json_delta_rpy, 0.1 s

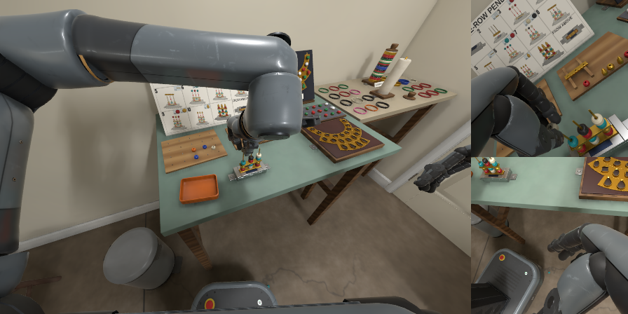R 265 -435 1015, -60 47 -65, 79 25 -56, 96, tips 17 -13 122, 29 106 123, 6 107 125, -18 107 121. L 449 -41 973, 11 3 -99, -94 -31 -11, 7, tips 17 -33 124, 24 -56 125, 6 -57 125, -13 -42 59. Base. Head -2 46. Camera 130 -3 1267, 69 -2 -72, -4 -100 0

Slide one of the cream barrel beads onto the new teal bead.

{"left": {"position": {"x": 0.2, "y": -0.1, "z": -2.0}, "grip": 0.00}}
